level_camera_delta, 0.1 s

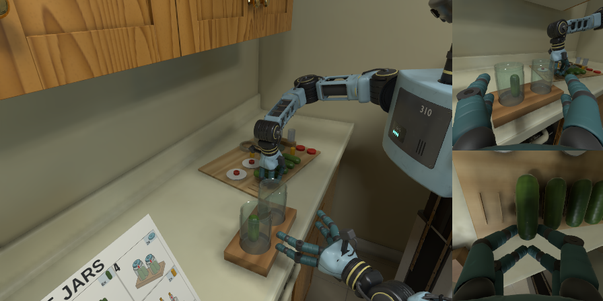R 159 570 871, 17 96 20, 64 -26 72, 23, tips 18 -20 130, 19 20 131, -19 7 127, -19 -7 127. L 168 486 509, -54 0 84, 84 0 54, 112, tips 19 66 131, 19 -66 131, -19 -66 131, -19 66 131. Base. Camera 622, -1 46 89, 100 3 0

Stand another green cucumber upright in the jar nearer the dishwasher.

R491457477493505494485t500509497i500484495m500498499r500501500 L500500500r500500500 B500500500
